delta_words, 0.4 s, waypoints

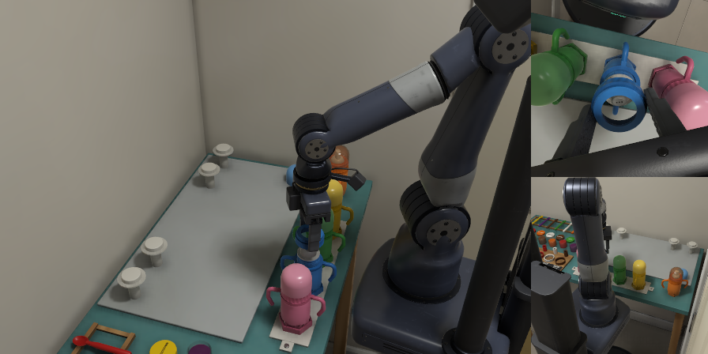R 76 725 825, 0 100 0, 19 0 -98, 57. Base. Camera 883, -1 58 82, 100 1 0

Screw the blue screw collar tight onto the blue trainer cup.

R down 39 tipaway 0 close 2 B500500500
